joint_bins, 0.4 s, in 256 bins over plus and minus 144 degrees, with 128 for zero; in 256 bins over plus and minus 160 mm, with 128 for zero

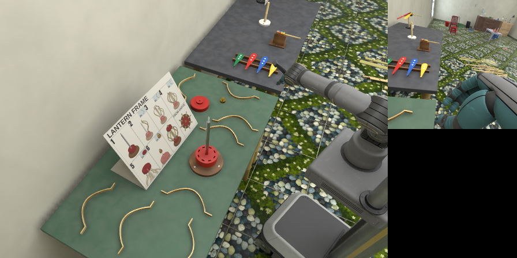R joints 87 -44 87 120 6 42 110, 472 -10 255, 51 0 -86, -9 -99 -5, 14, tips 13 26 104, 20 52 105, 5 52 105. Torso joints 583. Base. Camera 48 907 1066, 46 -44 -77, -69 -72 0

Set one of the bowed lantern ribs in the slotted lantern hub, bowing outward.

134 125 142 127 129 123 123 47 128 127 129 128 129 129 128 129 129 128 128 128 128
